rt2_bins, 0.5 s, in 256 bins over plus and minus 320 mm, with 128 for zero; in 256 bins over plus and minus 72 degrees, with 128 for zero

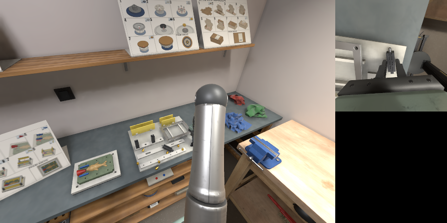R 477 -306 900, 0 0 -100, -97 -23 0, 24. Base. Camera 12 114 1604, 73 -33 -60, -41 -91 0

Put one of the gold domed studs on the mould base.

0 128 128 133 128 128 128 180 128 128 128
